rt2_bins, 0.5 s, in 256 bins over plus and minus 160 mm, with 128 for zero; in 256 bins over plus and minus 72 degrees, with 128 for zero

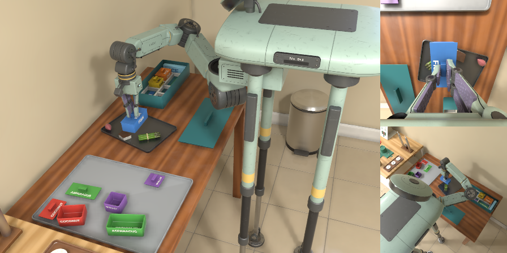R 567 96 143, -1 0 -100, 100 -1 -1, 11. Base. Camera -110 1132 961, 32 -74 -60, -93 -36 -5

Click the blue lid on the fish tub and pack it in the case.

0 160 37 128 128 128 128 255 128 128 128
